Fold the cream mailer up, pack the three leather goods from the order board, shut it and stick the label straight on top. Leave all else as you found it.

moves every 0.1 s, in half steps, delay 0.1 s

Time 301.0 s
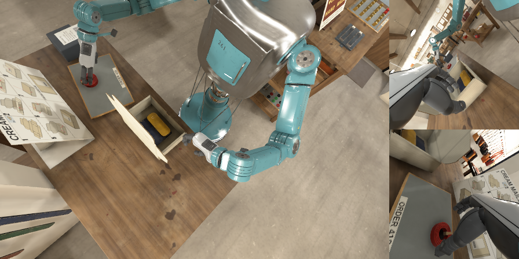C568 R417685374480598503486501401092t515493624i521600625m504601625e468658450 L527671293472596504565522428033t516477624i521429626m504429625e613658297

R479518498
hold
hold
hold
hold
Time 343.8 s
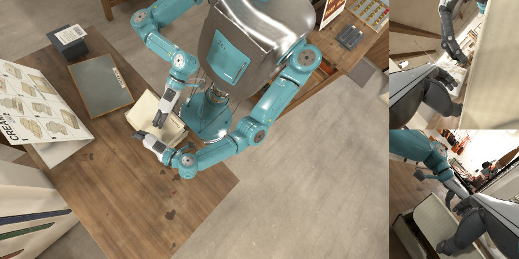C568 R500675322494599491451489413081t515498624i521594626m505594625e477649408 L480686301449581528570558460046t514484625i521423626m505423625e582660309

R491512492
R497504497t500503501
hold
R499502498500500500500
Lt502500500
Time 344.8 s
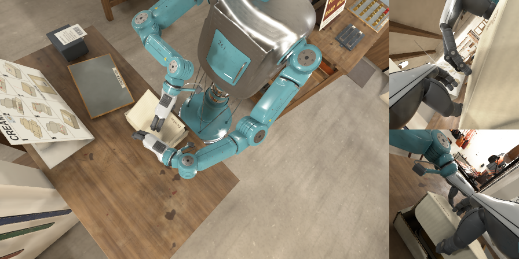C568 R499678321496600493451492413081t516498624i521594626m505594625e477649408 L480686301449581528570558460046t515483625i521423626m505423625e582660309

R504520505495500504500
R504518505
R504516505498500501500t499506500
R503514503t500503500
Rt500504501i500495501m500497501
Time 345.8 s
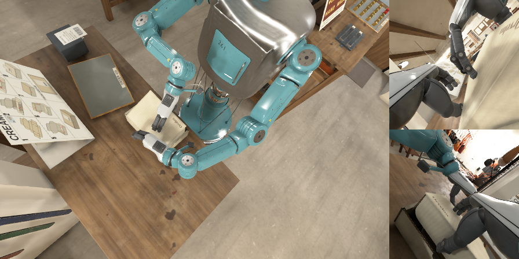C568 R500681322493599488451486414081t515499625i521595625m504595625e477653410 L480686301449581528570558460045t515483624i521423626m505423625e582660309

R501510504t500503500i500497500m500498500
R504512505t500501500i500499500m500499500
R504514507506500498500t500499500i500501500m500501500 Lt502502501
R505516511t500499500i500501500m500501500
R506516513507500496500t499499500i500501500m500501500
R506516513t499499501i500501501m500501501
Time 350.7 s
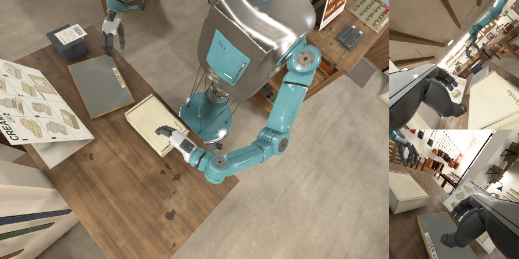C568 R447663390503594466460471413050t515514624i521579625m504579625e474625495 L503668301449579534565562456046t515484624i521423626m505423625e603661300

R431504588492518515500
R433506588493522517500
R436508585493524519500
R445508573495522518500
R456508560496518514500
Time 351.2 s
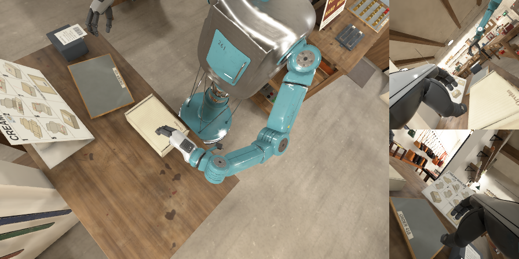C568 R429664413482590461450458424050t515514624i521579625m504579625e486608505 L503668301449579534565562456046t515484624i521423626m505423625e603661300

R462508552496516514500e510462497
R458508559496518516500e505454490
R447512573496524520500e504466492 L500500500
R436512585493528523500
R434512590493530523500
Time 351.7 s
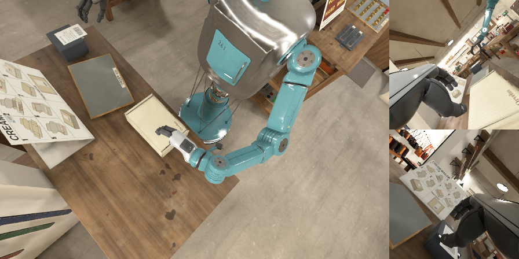C568 R414667432459583463444445438050t515514624i521579625m504579625e489600505 L503667301449579534565562456046t515484624i521423626m505423625e603661300

R450510568495524518500
R477506532
R494502508
hold
hold
R497520499490498509500t500505500i500494500m500495500
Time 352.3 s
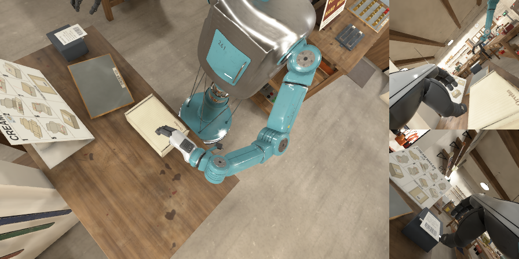C568 R406668441449579466443439445050t515514624i521579625m504579625e488600506 L503668301449579534565562456046t515484624i521423626m505423625e603661300

R497540499478496517500i500490500
R497550499473494521500t500505500i500495500m500495500
R497548499473492521500t500504500i500495500m500495500
R499548498475492520500t500504500m500495500
R497550497474494518500m500496500
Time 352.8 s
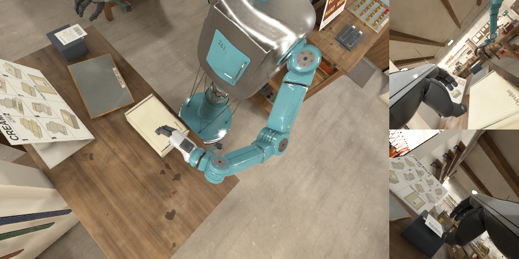C568 R405676440440564451455423455038t515519624i521572625m504574625e483613504 L503668301449579534565562456046t515484624i521423626m505423625e603661300

R491546492476494518500t500504500
R485540486479496515500t500505499i500496499m500498499
R481526479488498510500t500501500i500499500m500499500
R476512476t500503500i500497500m500498500
R473504475t500509498i500495499m500497499
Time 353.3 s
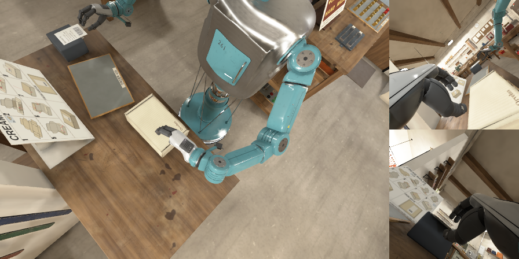C568 R402686436435544437469410469029t516525624i521568625m504569625e477634496 L503668301449579534565562456046t515484624i521423626m505423625e603661300

R476504476t499500500i500502500m500501500
R485502484
hold
Rt500497501
hold
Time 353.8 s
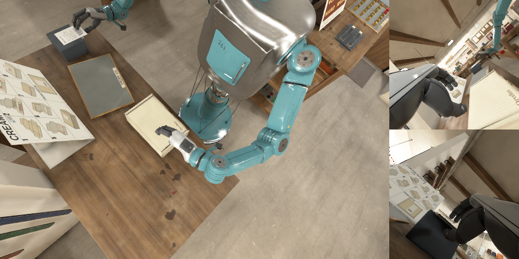C568 R398687432435544438469410469029t515525624i521569625m504569625e476636494 L503668301449579534565562456046t515484624i521423626m505423625e603661300

Rt500502500i500498500m500498500
Rt500505500i500496500m500495500
Rt500506500
Ri500496500m500495500
Rt500504500i500496500m500495500
Rt500504500i500496500m500495500
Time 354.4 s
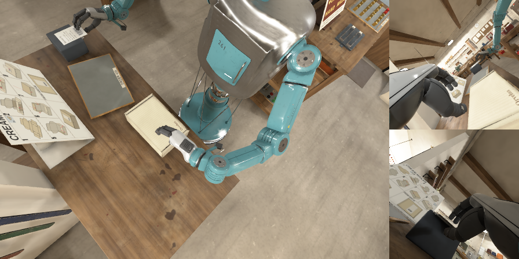C568 R398687432435544438469410469020t515529624i521565625m504564625e476636494 L503668301449579534565562456046t515484624i521423626m505423625e603661300

Rt500504500i500496500m500495500
Rt500504500i500496500m500495500
Rt500504500i500496500m500495500
Rt500505500i500495500m500495500
Rt500505500i500495500m500495500
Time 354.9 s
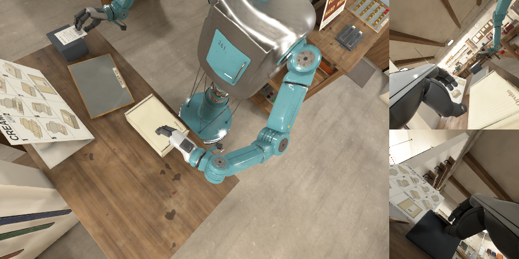C568 R398687432435544438469410469007t515536624i521559625m504556625e476636494 L503668301449579534565562456046t515484624i521423626m505423625e603661300

Rt500505500i500495500m500495500
Rt500505500i500495500m500500499
Rt500503499i500499500m500498499
Rt501509497i499496498m500496498
Rt501514494i499492496m500493497
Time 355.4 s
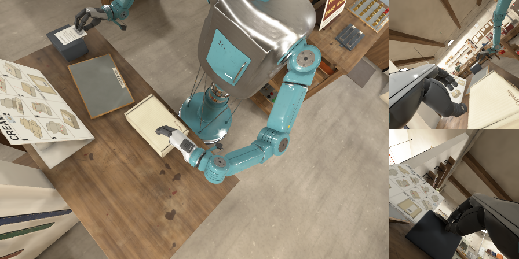C568 R398686432435544438469410469000t515539625i521554626m504555626e476636495 L503668301449579534565562456046t515484624i521423626m505423625e603661300

Rt502515494i499490496m500493497
hold
Rt502512495m501492496
hold
R500502500
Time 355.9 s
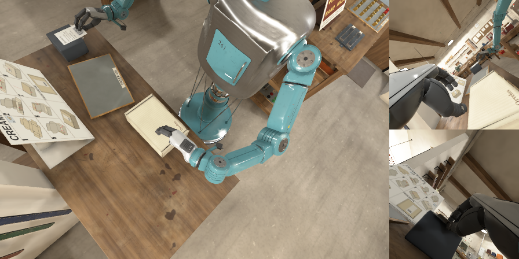C568 R398686432435543438469410469000t515542624i521553625m504554626e476636495 L503668301449579534565562456046t515484624i521423626m505423625e603661300

R500492500
R500480500
R500464500
R499448498
R497436497t501512496i500492496m500495498
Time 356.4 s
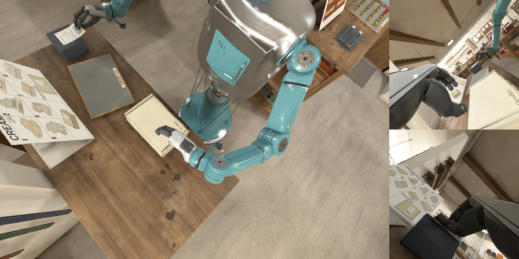C568 R398682432435544438469410469000t515542623i521553625m504552625e476633496 L503668301449579534565562456046t515484624i521423626m505423625e603661300

R497432490
R513436473
R532444455498500501500
R556466437497500503500
R571486426497498503500
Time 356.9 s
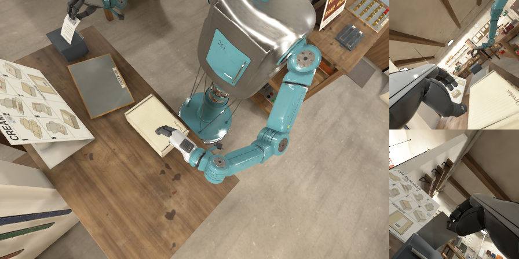C568 R402665425435543438469410470000t515542624i522553625m504553625e479622501 L503668301449579534565562456046t515484624i521423626m505423625e603661300

R578498421497498503500
R580498419
R580498419497500503500
R580498419497500503500
R580500421497498503500
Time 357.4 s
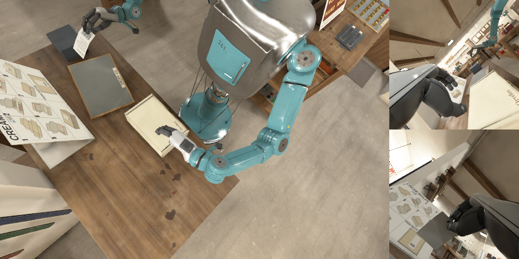C568 R420664406434540437471409472000t515542624i522553625m504553625e478626499 L503668301449579534565562456046t515484624i521423626m505423625e603661300

R578498421497498503500
R578498419497498503500e483560457
R580498419497500503500e482564449
R580498419497500503500
R580498421497498503500
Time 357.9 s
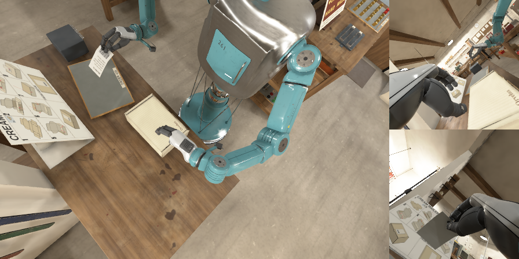C568 R441663384433537435473407475000t515542624i522553625m504553625e473641489 L503668301449579534565561456046t515484624i521423626m505423625e603661300

R580498421499498503500
R580498419499498503500
R578498419497500503500e507572408
R578500421497500503500e514566404
R576500422497498503500e522560403
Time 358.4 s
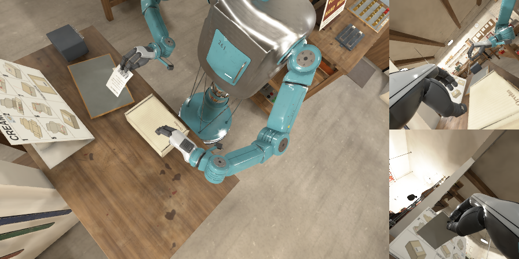C568 R464663361432533434476406477000t515542624i522553625m504553625e474664463 L503668301449579534565561456046t515484624i521423626m505423625e603661300

R575504424499498503500e530554407
R572508428e537546409
R568512429e540540414
R567516431498500501500t500511496m501494497e544534417
R565518432
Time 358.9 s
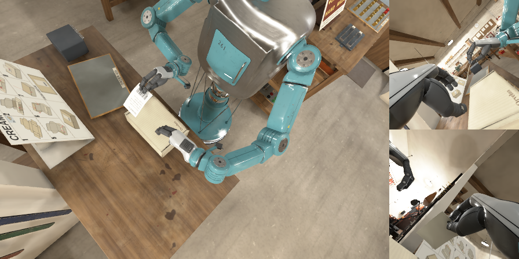C568 R481664343432532434478405478000t515542624i522553625m504553625e481675444 L503667301449579534565562456046t515484624i521423626m505423625e603661300

R563518432
R559520440
R539512463
hold
hold
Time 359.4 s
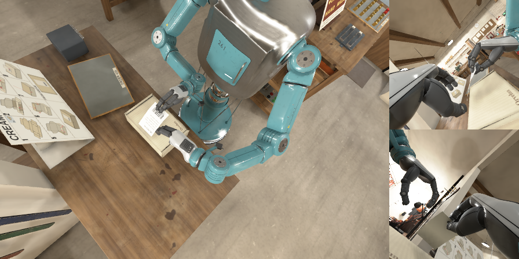C568 R497668327432531434478405478000t515542624i522553625m505553625e494681426 L503668300449579534565562456046t515484624i521423626m505423625e603661300

R498500501
R499502498
R499510498
R500520500
R501524502
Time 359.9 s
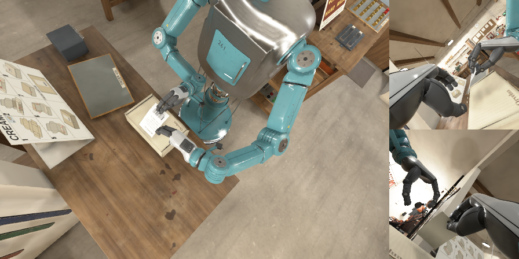C568 R496670327432531434478405478000t515542624i522553625m505553625e494681426 L503668301449579534565562456046t515484624i521423626m505423625e603661300

R503522503e501500502 L497502503
R506522506 L476506518
R510522512 L454512533
R510524514 L442516541
R510524512 L442516541500502500500
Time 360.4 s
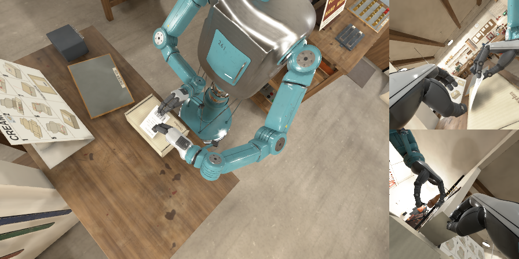C568 R498675328432531433478405478000t515542624i522553625m505553625e495682427 L498669304449579535565562456046t515484624i521423626m505423625e600661301

R511526509 L442516541
R509526510 L443518541
R506522506 L451534536
R503520503 L461548529
R503512501 L478546515
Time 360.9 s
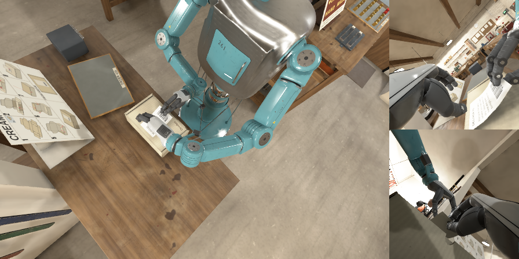C568 R500682331432531434478405478000t515542624i522553625m505553625e497684429 L483675315450579535565562455046t515484624i521423626m505423625e587663307

L494528506
L512504513
L524494524e534512489
Rt501511496m500493496 L521500521t501503500
L512510511t501501500
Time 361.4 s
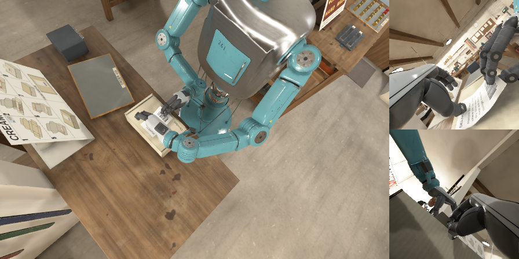C568 R500683331432531434478405478000t515542624i522553625m505553625e498684430 L482680319449579535565561455045t514483624i521423626m505423625e588666309

L515504516
L524492524
L521500521
L509514510t500502501
L501516504
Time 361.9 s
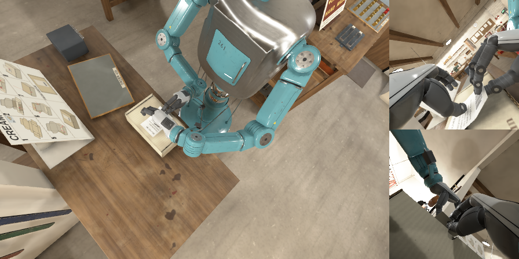C568 R500683331432531434478405478000t515542624i522553625m505552625e498684430 L487680324449579535565562455045t515482624i521423626m505423625e594668309

Lt501505501
hold
Lt500508501
R500498500500500500500t501508497i499494498m500495498 Lt500509500
R500494500503498497500t500503499i500498499m500498499 Lt500510500
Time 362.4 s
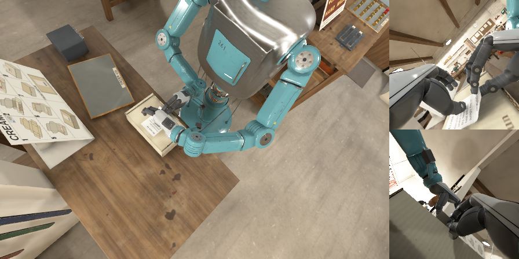C568 R500683331432531434478405478000t515542624i522553624m505552625e498684430 L488681324449579535565562455041t515479624i521423626m505423625e594669309

R499490498506496494500t500499500i500501500m500501500 Lt500510500
R499488496511498488500t500499500i500502500 Lt500511501
R499488498518500484500t500499500i500502500m500502500e491494499
R500492500521500479500t500499499i500503500m500503500 Lt500511501
R500492500523500478500t500496499i500506500m500507500
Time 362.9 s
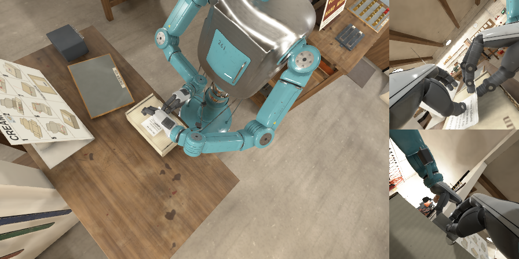C568 R500682331436542436471409470001t515537625i522554625m505554625e496683430 L487681324449579535565562455043t515481624i521423626m505423625e594669309

R500496500525500478500t500494499i500507501m500508500 Lt500512500
R500496500524500476500t500494499m499506500
R500498500524500476500 Lt500512500
R499498498524500476500t500498500 Lt499512501
R499498498523500478500i500501500m500501500
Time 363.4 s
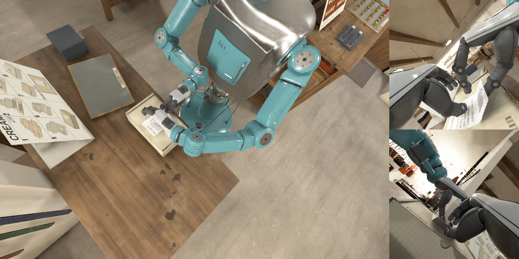C568 R500682331448567447453426452018t515529624i522562625m504562625e496683428 L487681324449579535565562455045t516483624i521423626m505423625e594669309

R500498500521500481500
R501500502516500485500t500501500 Lt498511500
R503500503513500488500
Rt499501500
hold
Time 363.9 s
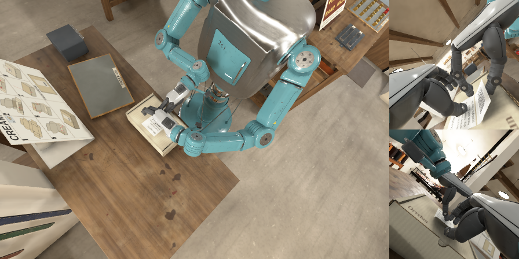C568 R501682331460583460443444441018t516529624i522563625m504563625e497682424 L487680325449579535565562455046t516484624i521423626m505423625e594669309

Rt500501500
hold
Lt498512500
hold
R499502498
Lt497512500
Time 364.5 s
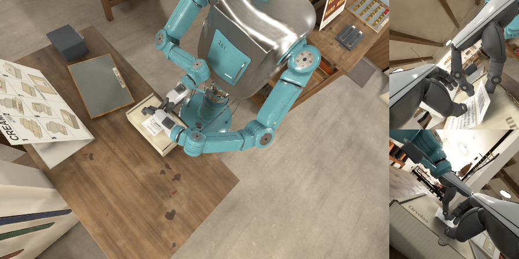C568 R501682332460583460442444441017t515530624i522563625m504563625e497682424 L487680325449579535565562455046t516484624i521423626m505423625e594669309

hold
hold
R499502498508500491500
R499502498514500485500
R500502500516500485500e498490482
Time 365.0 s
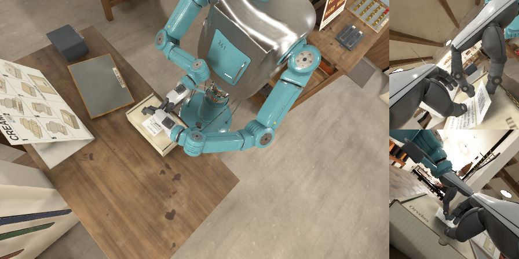C568 R501683331464586463440448439017t515530624i522563625m504563625e498681422 L487680325449579535565562455046t515484624i521423626m505423625e594669309

R501502504515500487500
R504502505513500488500
R506500505509500489500
R504500501506500494500
hold
